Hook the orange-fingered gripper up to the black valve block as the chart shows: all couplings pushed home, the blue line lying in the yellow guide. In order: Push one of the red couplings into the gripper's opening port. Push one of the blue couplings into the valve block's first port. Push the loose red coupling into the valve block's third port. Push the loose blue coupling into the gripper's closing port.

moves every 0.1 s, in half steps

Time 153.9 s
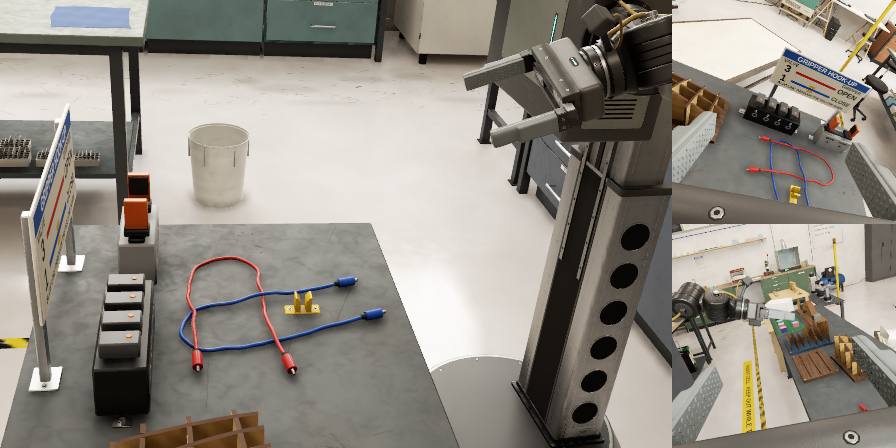C529 R550560583498507400400497502110e509550700 L547586478407537493484479597110e671574476

hold
B500500495
B500500483
B500500466
R498500504e510484510 L495500504 B500500451
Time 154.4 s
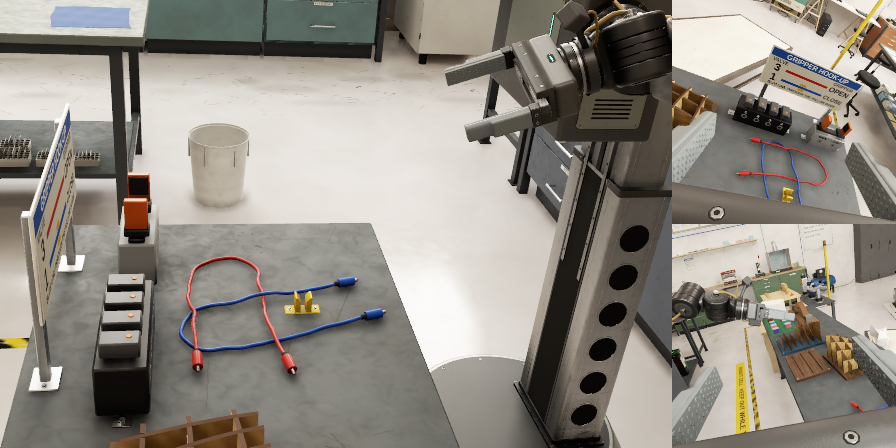C529 R548560587492507401400497508110e513550705 L538586483407537499490479597110e665574474

Re514476512 B500500438
B500500430
Re509484506 L500498503 B500500426
R501500502 B500500428
B500500434
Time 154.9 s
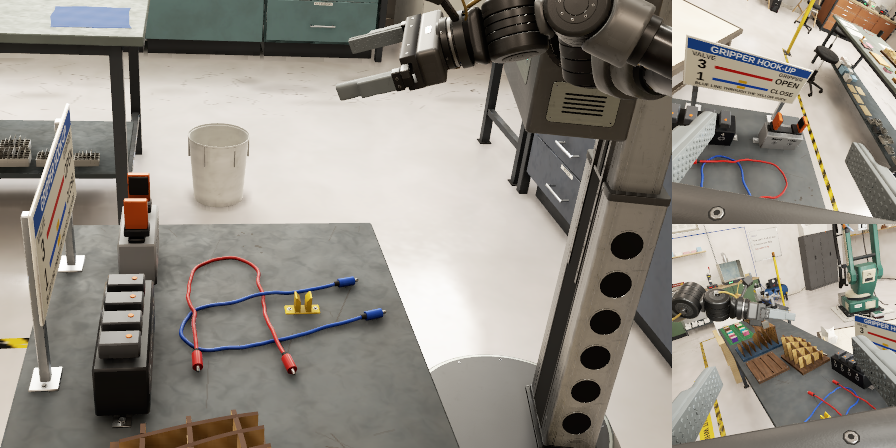C529 R541560609467507406406497533110e539545732 L505586510410537522515479597110e626574469

B500500445
Re495508496 B500500458
R500500497 L503500498 B500500473
Re489516496
Re480528493 L504500495
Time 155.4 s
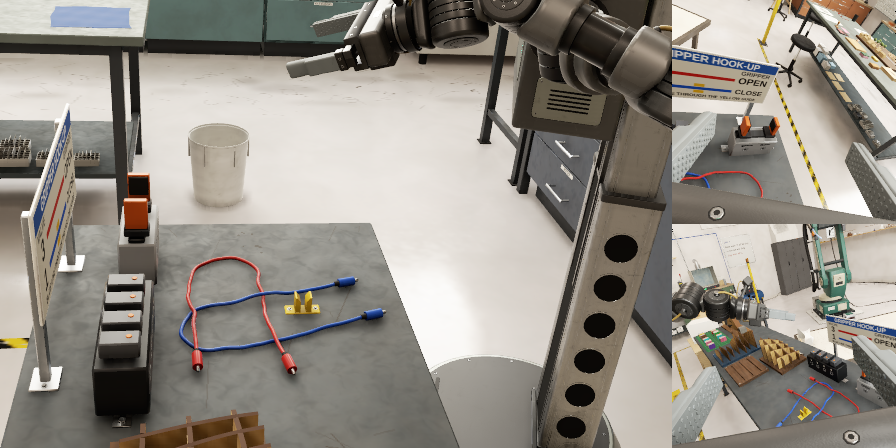C529 R540560618457507410410497543110e553547742 L494586524413537531525479595110e606574471

hold
hold
hold
hold
hold
hold
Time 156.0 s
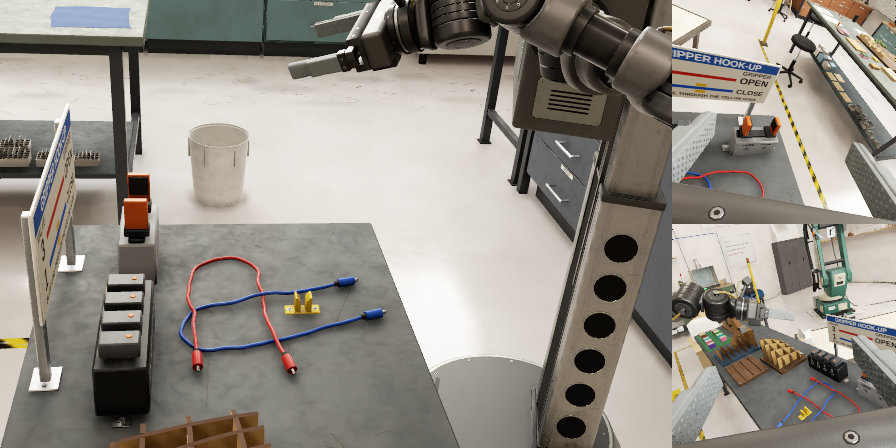C529 R540560618457507410410497543110e551550742 L494586523412537531525479595110e607574471

L491522492496496495460
L481548484493490490460
L471574477488484484460
L461590471485480479460
L458596467483478478460
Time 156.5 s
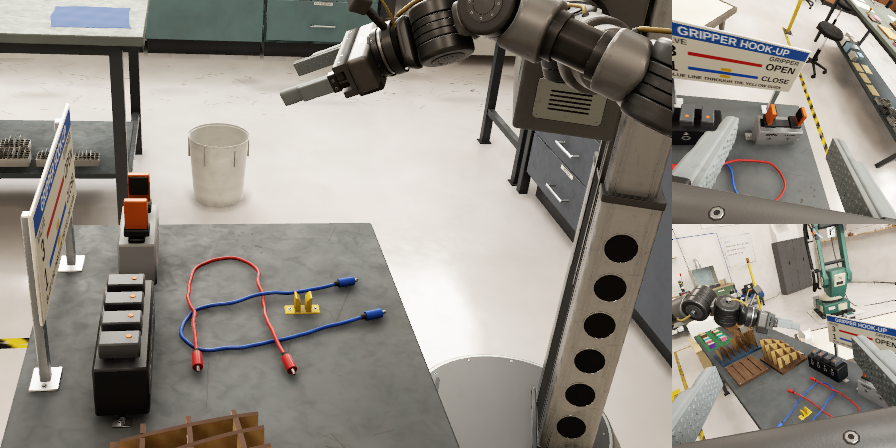C529 R540560618457507410410497543110e551550742 L489599519414548520514485598068e598574470

L459600465483478478464
L463600467486478478500
L467600469488478477500
L470598473489480478500
L474596475491480482500
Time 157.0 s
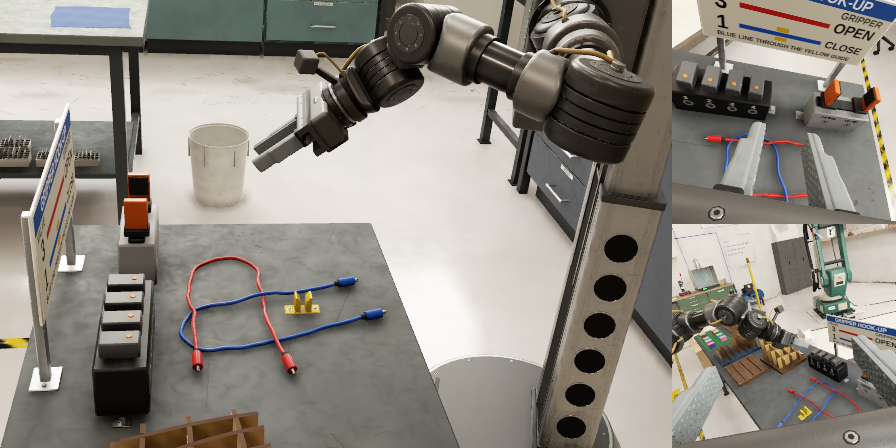C529 R540560618457507410410497543110e551550742 L479625511424565498493496600032e577582471

L480580480494484485500
L486558485494490489500
L494530492498494494500
hold
hold
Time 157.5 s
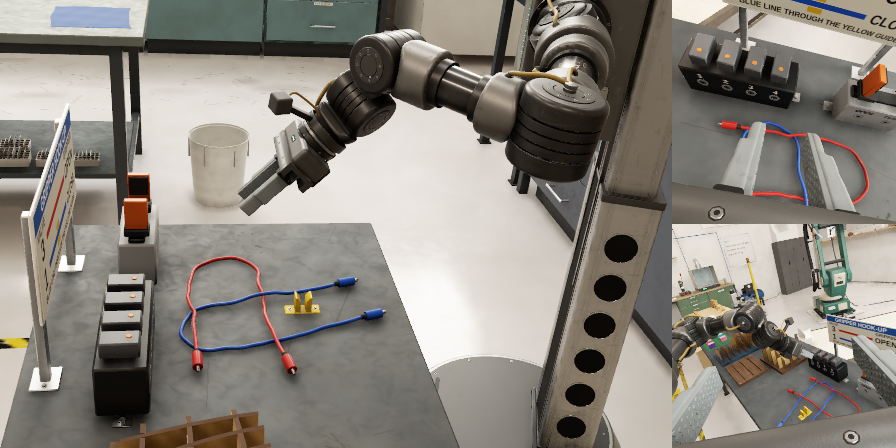C529 R540560618457507410410497543110e551550742 L476638507430571490485499599032e569588473

hold
hold
L497524500506490491500
L494548499514478482500
L492574499524466475500
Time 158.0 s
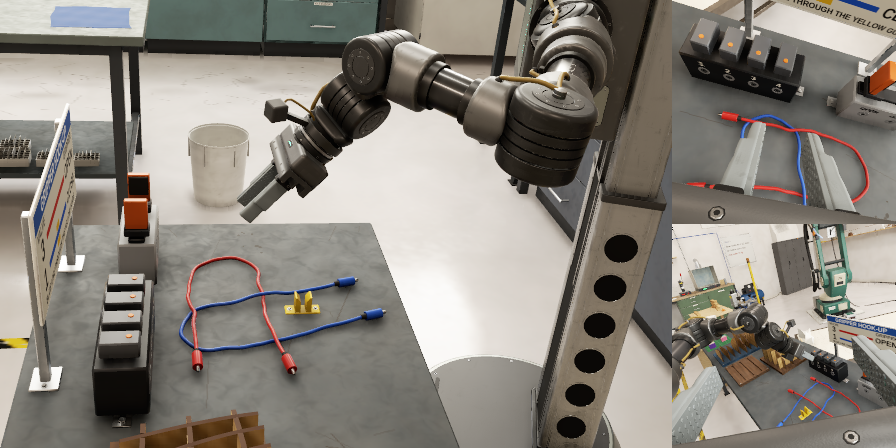C529 R540560618457507410410497543110e551550742 L476642507435575488478496597032e565592474

L490584497527460470500e435542530
L495588496528456467500e432532536
L498580497525452467500e433516534
L499570496521450467500e433506537
L500556493516448468500e433496540
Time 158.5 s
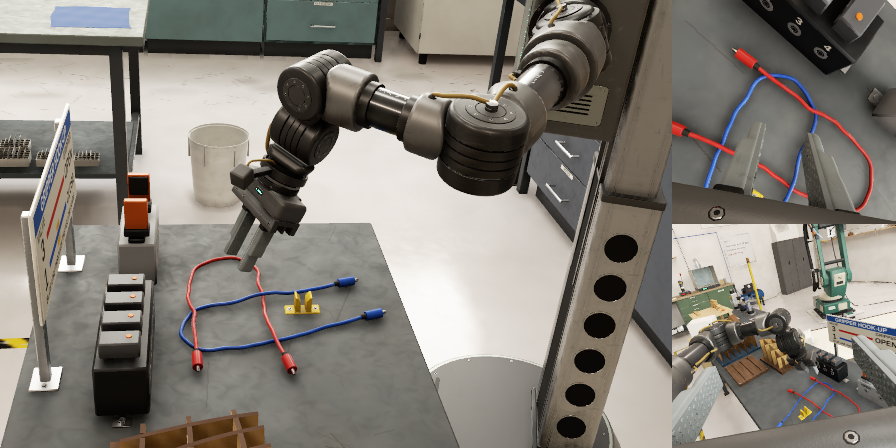C529 R540560618457507410410497543110e551550742 L474662506461591488443486581032e549598482

L498548487513446470500e434484542
L496538481510444473500e439480542
L491526472506444478500e436472545
L488516464503442480500e439466548
L479500455499438486500e439466552
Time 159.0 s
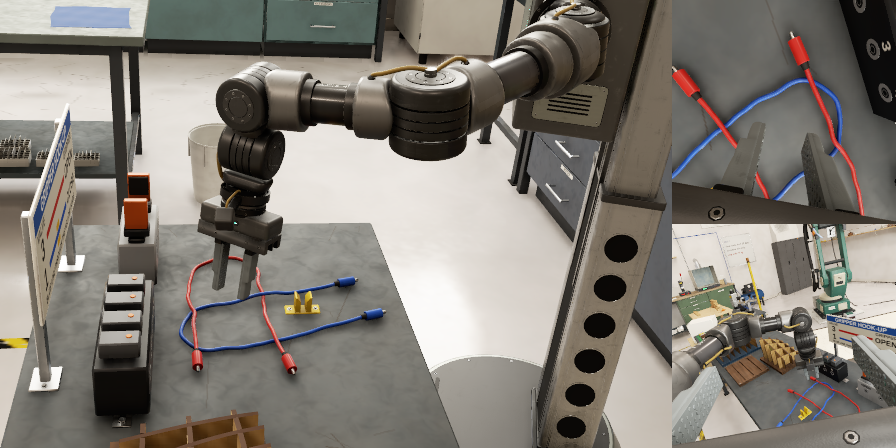C529 R540560618457507410410497543110e551550742 L472672500492599486408499539032e533593494

L475488449496438491500e444468556
Re499500498 L470476445493438498500e447472559
L467466445493440500500e446472562
L470466453492450503500e453478557
L474470462494464505500e463488550
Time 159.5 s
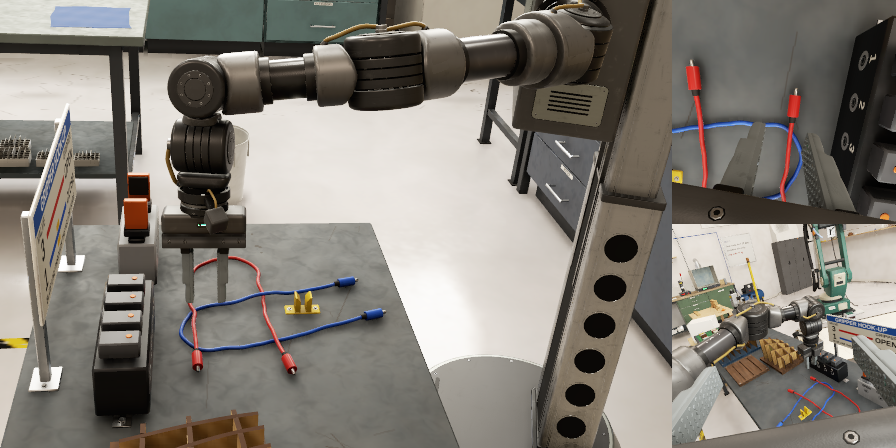C529 R540560618457507410410497543110e551550742 L465666487504598481401502487032e519585509

L485482479495480504500e478492531
Le491496514
hold
hold
hold
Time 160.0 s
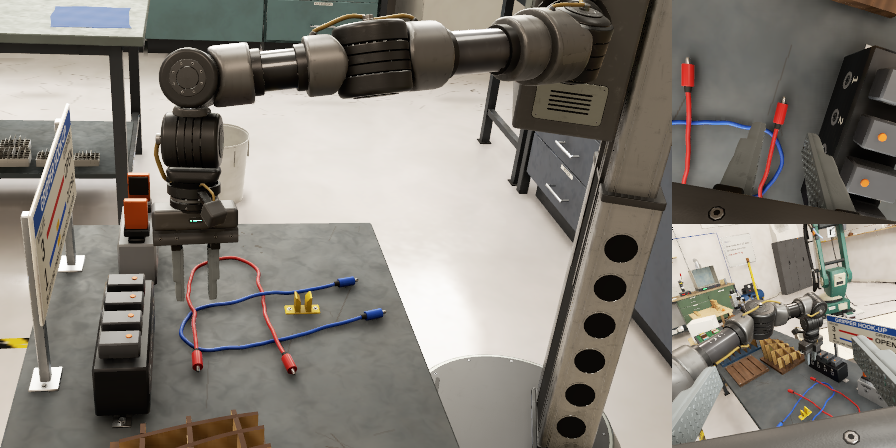C529 R540560618457507410410497543110e551550742 L463664485505598480402500478032e517584513

L501524502494502499496
L501550502490502497500
L501578502485502496500
L500590503483502498500
L500588503484502499500
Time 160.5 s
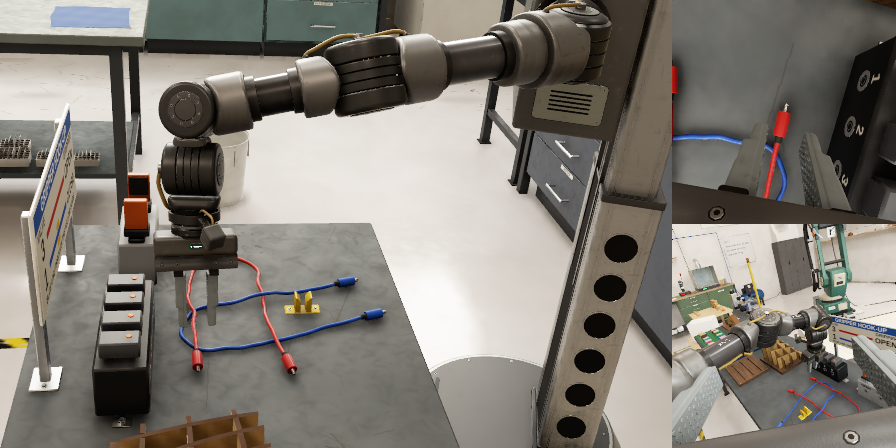C529 R540560618457507410410497543110e551550742 L463678485506595471402500480028e515593516

L500574500489502498500
L501554494
L502540493
L502520493
hold
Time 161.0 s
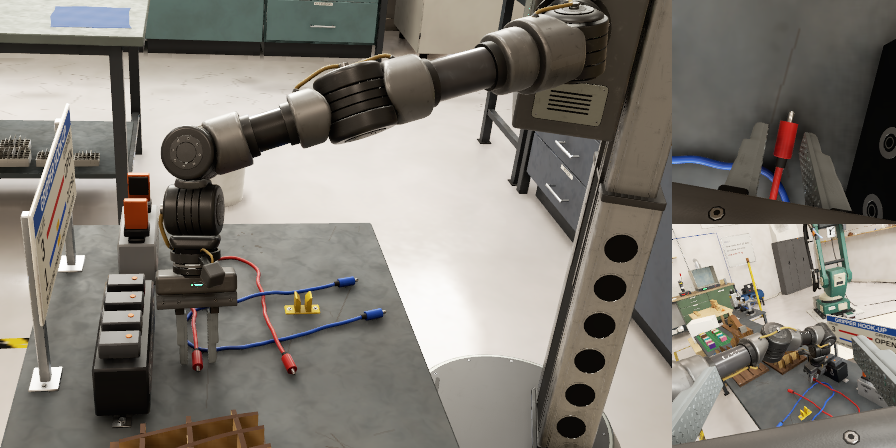C529 R540560618457507410410497543110e551550742 L463691484507594466402500480028e513603522

hold
L500498500500500500472
hold
hold
hold
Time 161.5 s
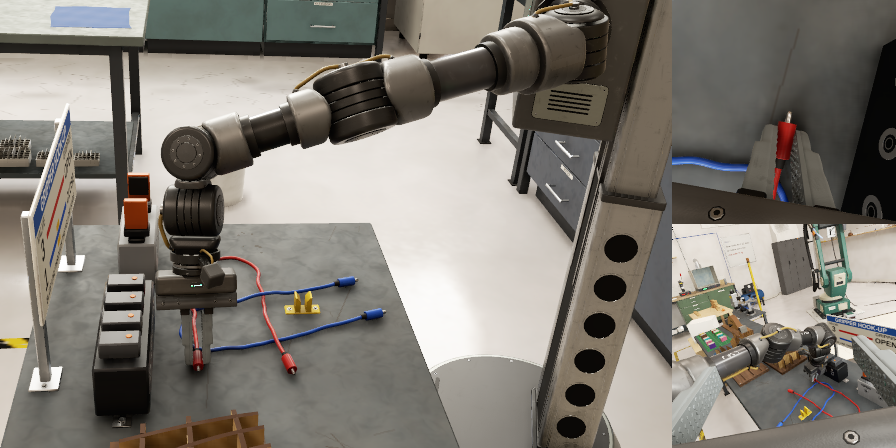C529 R540560618457507410410497543110e551550742 L463691484507594466402500480013e513603522

hold
hold
L501488504498514501500
L502476513497530500500e526446441
L502460523496546501500
L505456534494554499500
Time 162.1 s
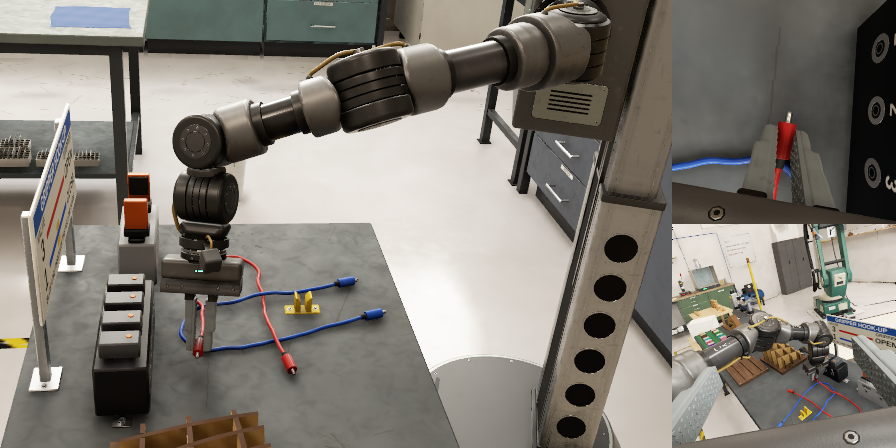C529 R540560618457507410410497543110e551550742 L464686487498593463400500504013e517595513

L506454545493560500500
L509458556496562501500
L514464572496562501500
L517472587498560501500
L519478600498560501500
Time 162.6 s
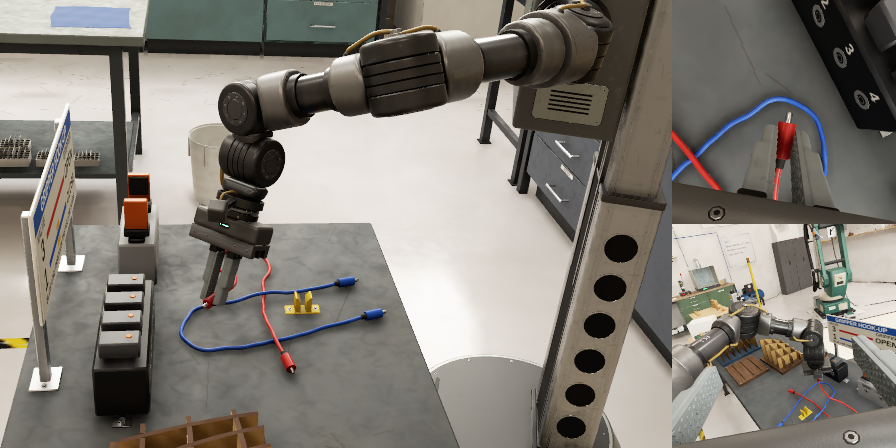C529 R540560618457507410410497543110e551550742 L466676504477591465416500555013e526584500

L522480611498560501500
L524482617498560501500e500480503
L526484615500560500500
L522486613500560500500
L513490612500560500500
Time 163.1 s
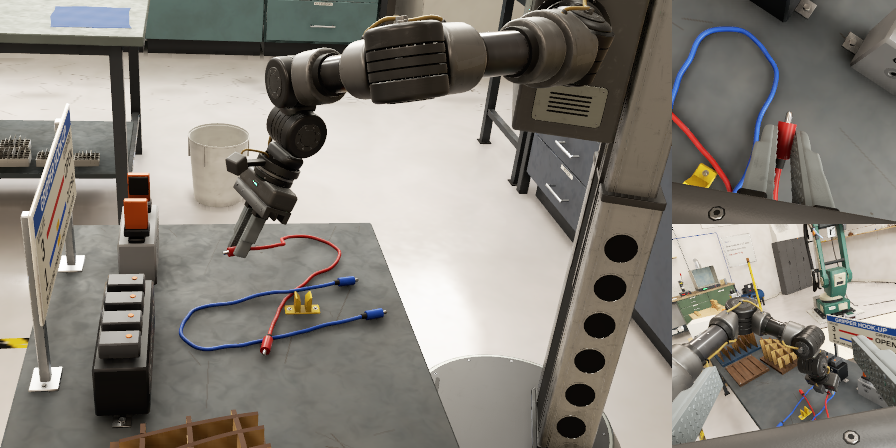C529 R540560618457507410410497543110e551550742 L472672534461590481456500590013e527581500

L492506600500554500500
L467520577500544500500
L443532544501530502500
L431540511501516502500
L427542492e477522527
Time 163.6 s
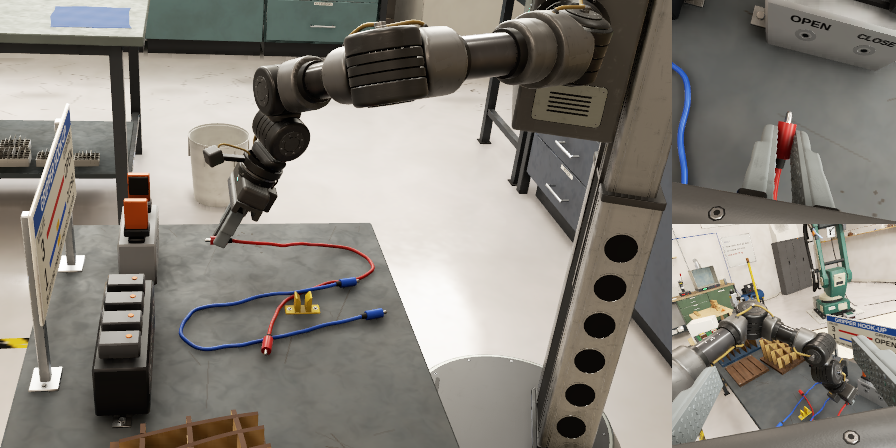C529 R540560618457507410410497543110e551550742 L461679547457590493484500599013e521585507

L430538487500502500500
L440524490
L453512490
L471500494501500502500
hold
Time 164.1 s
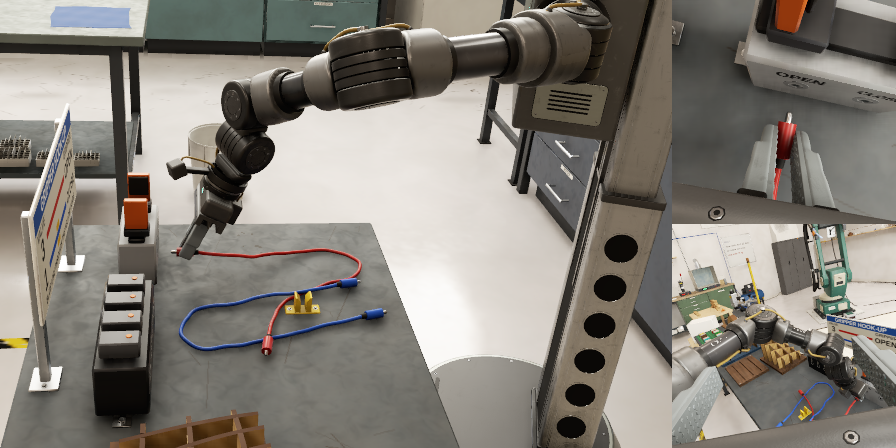C529 R540560618457507410410497543110e551550742 L449683545457590493485500599013e517588513

L500500497
hold
hold
hold
L492498499501500492500
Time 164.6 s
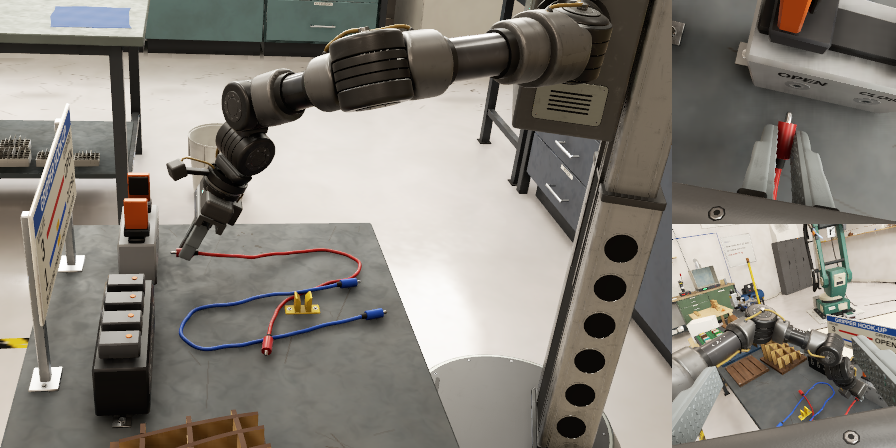C529 R540560618457507410410497543110e551550742 L449683545457590493485500599013e517588513

L482496499501500484500
L478496501502498486500
L481498501502498489500
L484500499501500494500
L479498495
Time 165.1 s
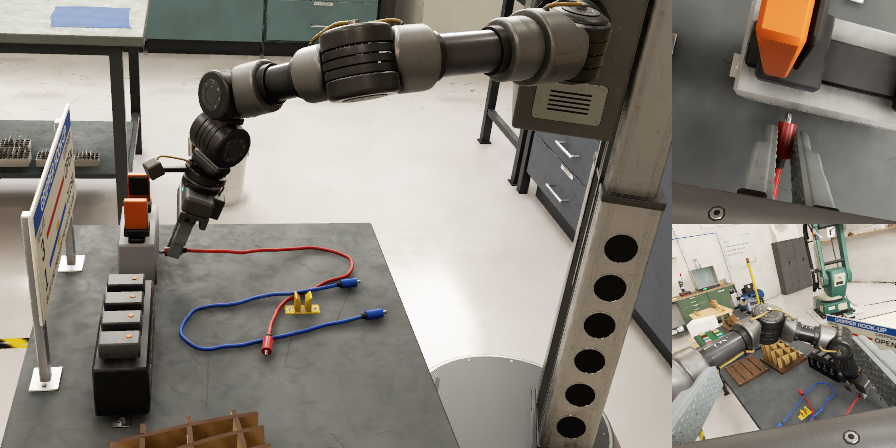C529 R540560618457507410410497543110e551550742 L444683544466594494484500599013e513588519

L465500493499500506500
L452498493499500508500
L448500491
L462502493
L479504495499498506500
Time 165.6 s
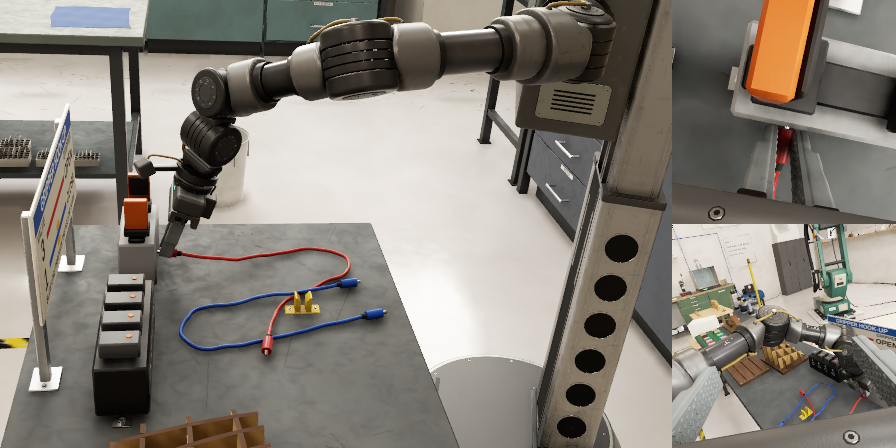C529 R542559618457507410410497543110e551550741 L441682544466594494485500599013e511589522

L495504496501498504500
Re515478504 L500502500500498503500
Re499500498 L506502501500498500500
hold
hold
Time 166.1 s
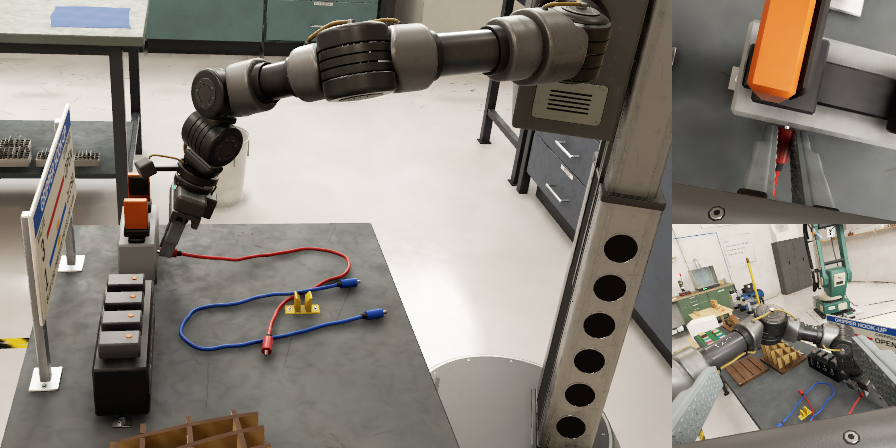C529 R540560618457507410410497543110e551550742 L441682544466594494484500599013e512588521

hold
hold
hold
L501502502
L498502501500502500511
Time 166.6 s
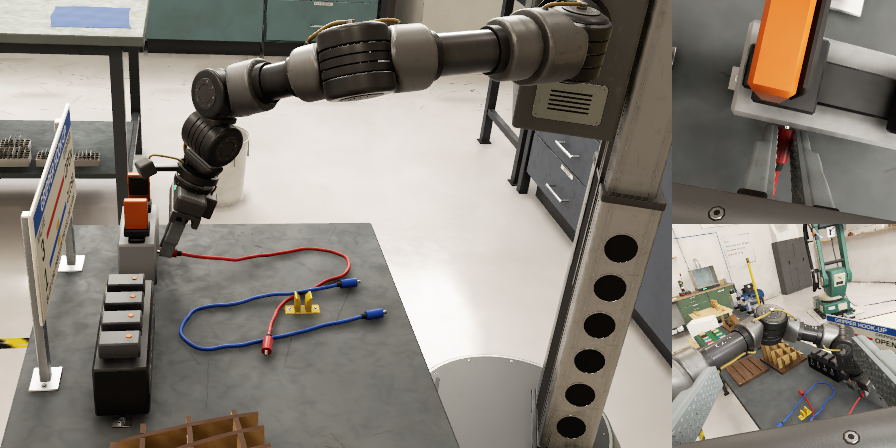C529 R540560618457507410410497543110e551550742 L441682544466594494484500599013e512588521

hold
hold
hold
hold
hold
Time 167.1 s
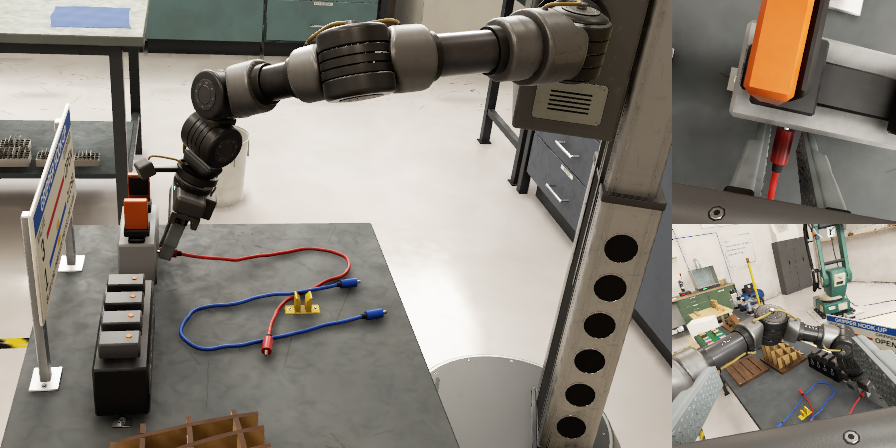C529 R540560618457507410410497543110e551550742 L441683544466594494484500599024e512588521

L500500500
L502504499500500503500
L503510500499500508500
L504514499500500510500
L504512499500500510500
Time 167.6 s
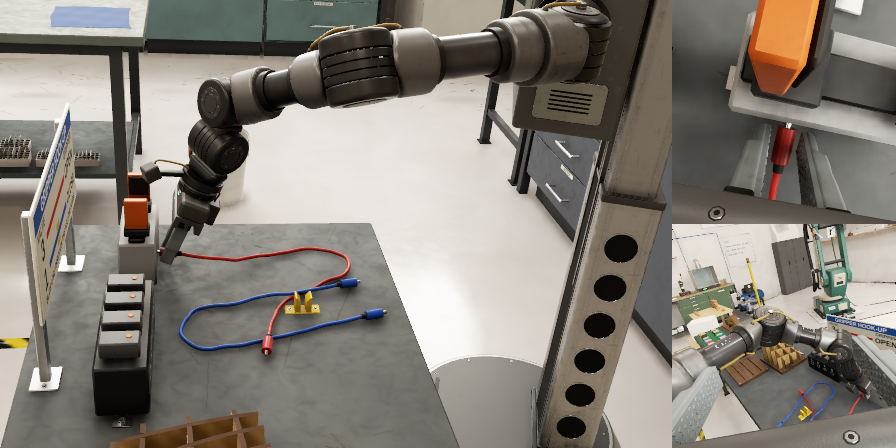C529 R540560618457507410410497543110e551550742 L441685544461592494484500599024e513590519

L503506500
L501502502500500503500
hold
hold
L500500500500500500476
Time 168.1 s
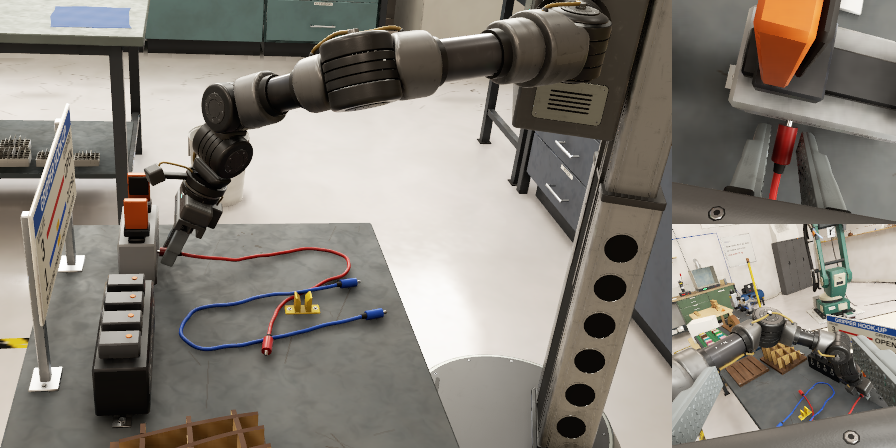C529 R540560618457507410410497543110e551550742 L441685544459591494484500599024e514590518

hold
hold
hold
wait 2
L497498500501500492500
L492496499502500486500
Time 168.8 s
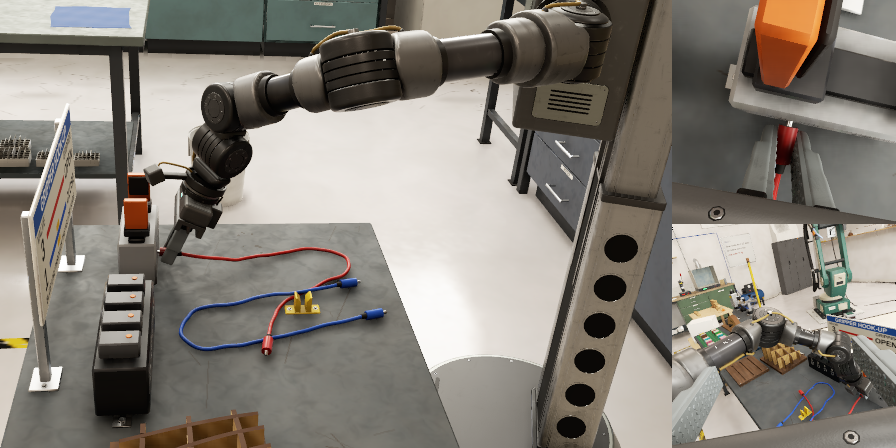C529 R540560618457507410410497543110e551550742 L442685544461592494484500599013e513590519

L475498496500500493500
L458500494498500504500
L454500492
L462500493
L482500496501498504500
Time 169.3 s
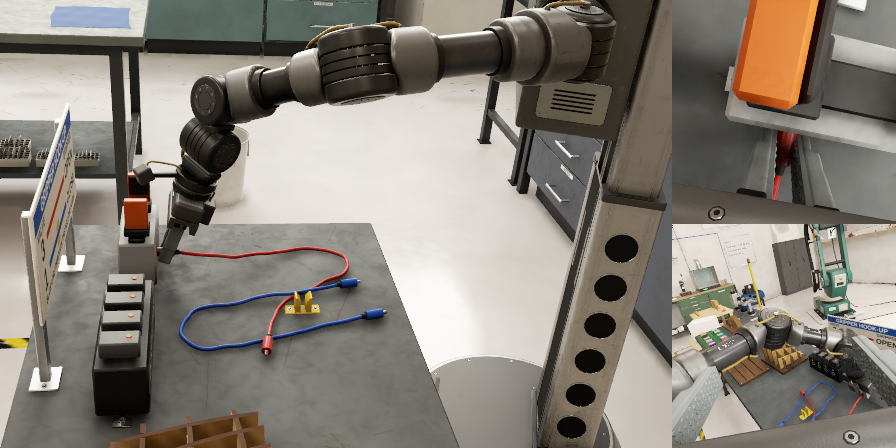C529 R542559618457507410410497543110e551550741 L440685544466594494485501599013e511591523

L496500498501498502500
L504500499
L508500501502498499500
hold
hold
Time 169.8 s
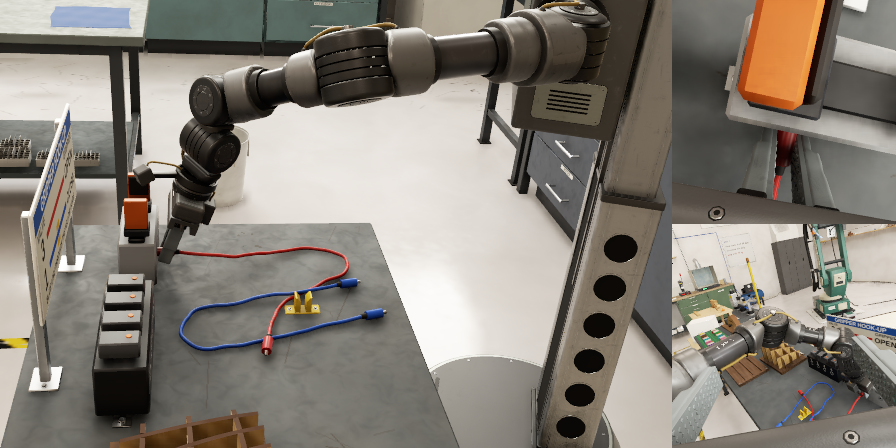C529 R540560618457507410410497543110e551550742 L440685544466594494484500599013e512590522

L501500502
L498500501500502500512
hold
hold
hold
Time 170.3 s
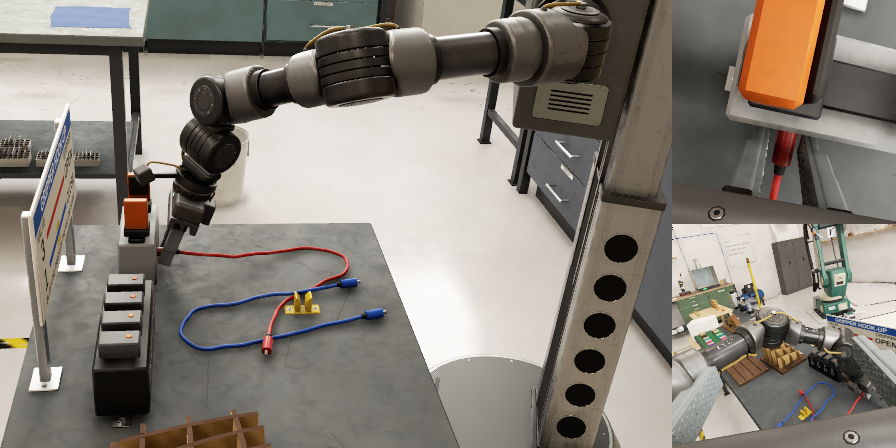C529 R540560618457507410410497543110e551550742 L441685544466594495485500599025e512590522

L500496500500498500507
L514474502500494500500
Re500500500 L532452503500488500500e510462480
L560442503500484497500
L586448501499482496500
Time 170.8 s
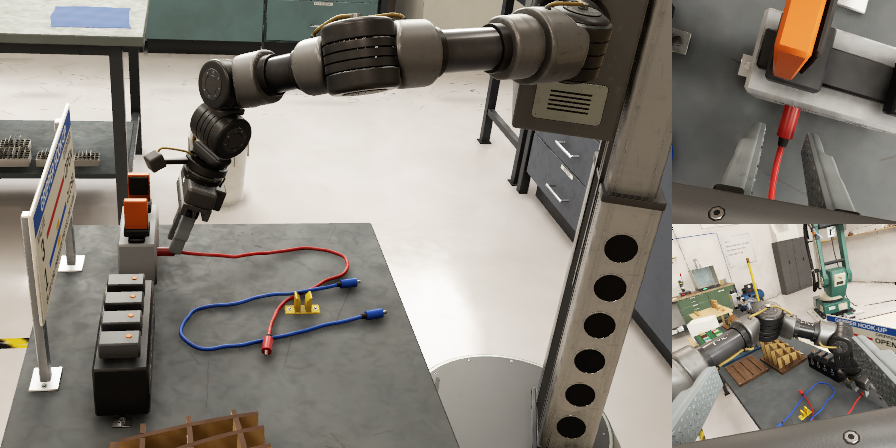C529 R540560618457507410410497543110e551550742 L447678544467594492477500597032e514584518

L604470500501486494500
L616492496502490493500
L621506495503492490500e538496447
L622506497503492490500e535496454
L620506498503492490500e531498462
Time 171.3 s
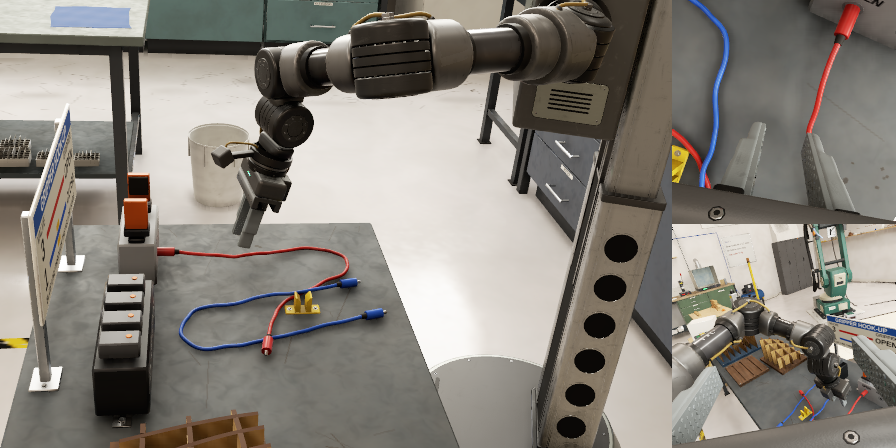C529 R540560618457507410410497543110e550550742 L475674544473596491468500595032e523581504

L622508497503492490500e531500465
L622510497503492490500
L622512497503492490500
L619520496503492490500
L615526497503492490500
